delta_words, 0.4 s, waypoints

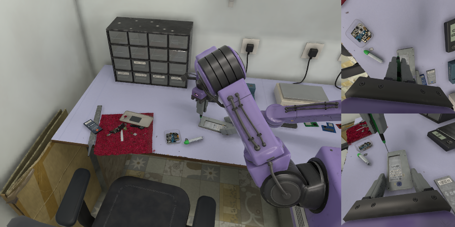R 241 736 739, -77 56 31, 37 0 93, 68. L 131 660 756, 0 100 0, 68 0 73, 13. Camera 756, 0 67 74, 100 0 0

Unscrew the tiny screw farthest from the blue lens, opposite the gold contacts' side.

R right 0 tipaway 0 close 9 L down 1 near 1 ccw 66 close 12
